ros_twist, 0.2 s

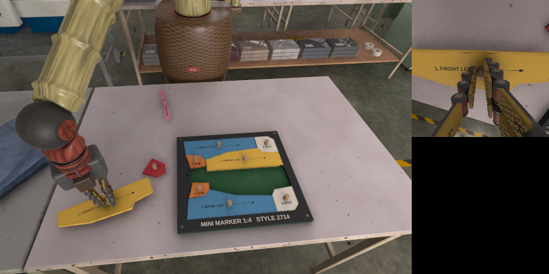R 833 -209 858, 0 0 -100, -50 86 0, 11. Base. Camera 1087 53 1401, -65 1 -76, 0 100 1

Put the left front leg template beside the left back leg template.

twist: {linear: {x: -0.019, y: 0.102, z: 0.107}, angular: {x: 0.01, y: -0.01, z: -0.13}}
gripper: {position: 0.000}
cmd_vel: {linear: {x: 0.000, y: 0.000}, angular: {z: 0.00}}
